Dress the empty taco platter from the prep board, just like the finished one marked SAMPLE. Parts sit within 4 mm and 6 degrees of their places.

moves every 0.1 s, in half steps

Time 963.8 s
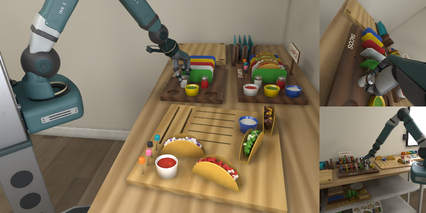C528 R518608522512599487574500567015t515525624i515566625m507545564e442490477

Rt500496500i500504500
Rt500494500i500507500m500499503
Rt500496500m500499506
Rt500498500i500503500m500499507
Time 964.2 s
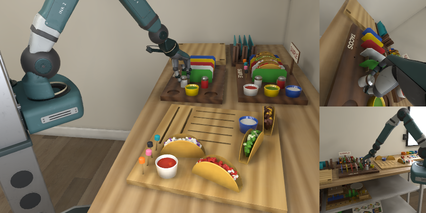C528 R518608522512599487574500567022t515521624i515572626m507544566e442490477

Rm500500506
Rm500500504
hold
R500498500m500500502
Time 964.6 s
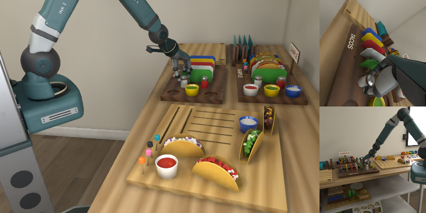C528 R518608522512599487574500567024t515519624i515573626m507543573e442490477

R500490500
R500480500
R500470500
R496466485
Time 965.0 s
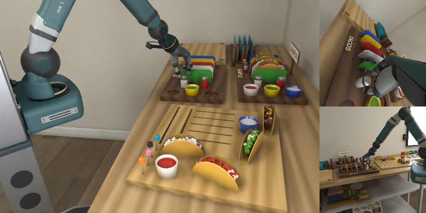C528 R518603521512599487574500567024t515519624i515573626m507543574e439489476

R494466462498504500500
R491464436498508500500
R488460415496512499500
R488458403496514499500
